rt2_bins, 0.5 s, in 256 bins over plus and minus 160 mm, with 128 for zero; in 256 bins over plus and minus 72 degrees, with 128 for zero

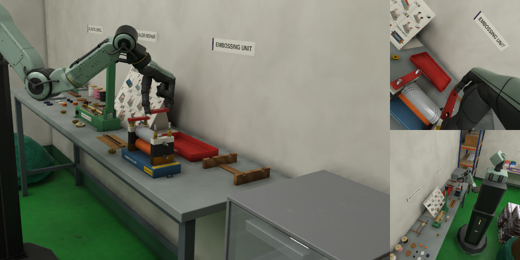R 511 489 226, 14 3 -99, -12 99 1, 52, tips 20 5 149, 19 99 150, 8 54 76, -14 51 67. Base. Camera 1737 -220 534, -79 55 -26, 57 82 3

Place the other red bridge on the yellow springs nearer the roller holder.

0 156 126 113 127 130 118 173 128 128 128 128 128 128 128 128 128 128 128 128 128 128 128
